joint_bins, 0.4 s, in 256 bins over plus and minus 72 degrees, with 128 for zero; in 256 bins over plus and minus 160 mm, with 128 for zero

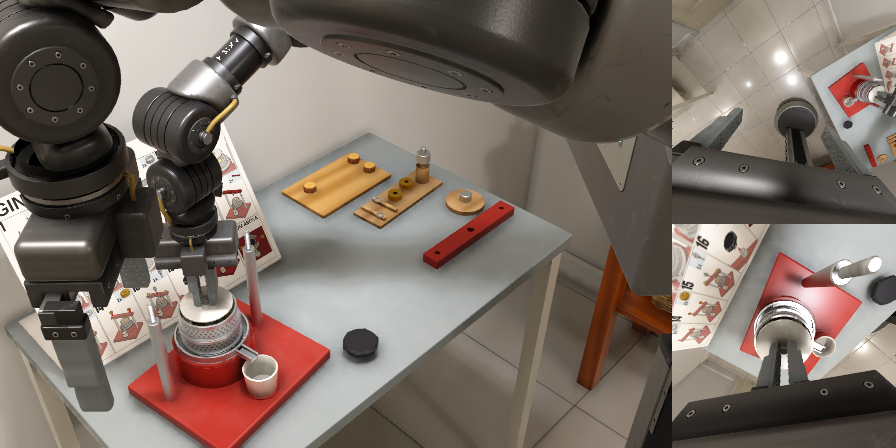R joints 79 9 -112 60 -64 2 51, 591 -142 153, 0 0 -100, -100 -6 0, 11. L joints 131 29 -128 95 -72 34 150, 547 284 518, 0 0 -100, 0 -100 0, 110. Torso joints 938. Base. Camera 375 672 909, 2 -79 -61, -100 -1 -2

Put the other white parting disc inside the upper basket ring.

126 127 127 126 129 128 127 16 128 128 128 128 128 128 128 255 128 128 128 128
